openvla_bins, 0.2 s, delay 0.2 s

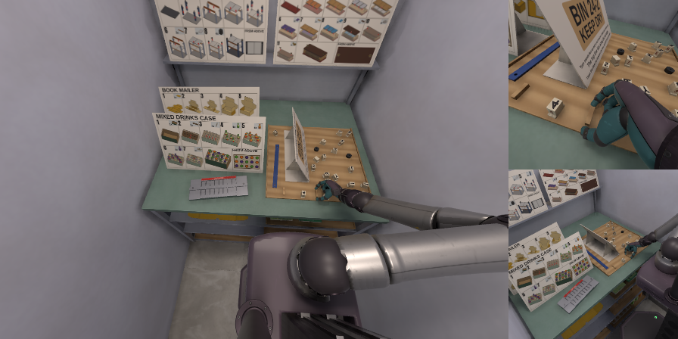R 310 117 898, -47 45 76, 7 -84 54, 26, tips 16 19 124, 16 75 125, 6 45 63, -10 42 56, -22 42 51. Base. Head 3 57. Camera 843, 0 -54 -84

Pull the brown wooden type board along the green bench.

127 145 117 128 128 128 28 128 128 128 128 128 128 128 128 128 128 128 128 128 128 128 128 128 128 128 128
